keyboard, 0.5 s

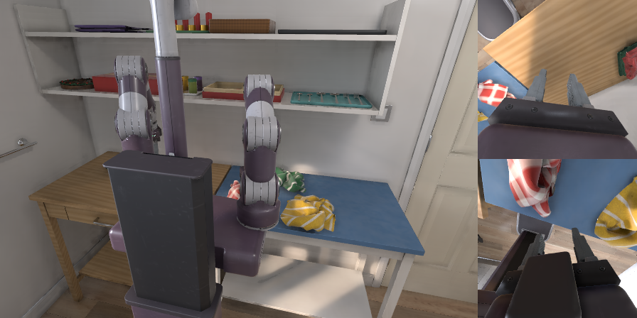R 61 600 953, 1 100 0, 95 -1 30, 56. L -383 475 1091, -5 99 16, -60 -16 78, 42. Base. Camera 1537, 0 42 91, 100 -1 0

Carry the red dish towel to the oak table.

R> a29 f33 s1 e2 L> a1 w1
